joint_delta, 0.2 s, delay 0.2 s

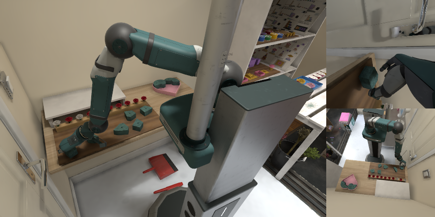R joints -66 67 99 -38 -55, 326 556 63, 62 19 -76, -29 96 0, 41, tips 15 8 125, 15 85 126, 6 43 75. Torso joints 833. Base. Camera -331 417 734, 70 -36 -61, -41 -91 6

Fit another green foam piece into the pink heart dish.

R499530484476483501t500499500m500500500
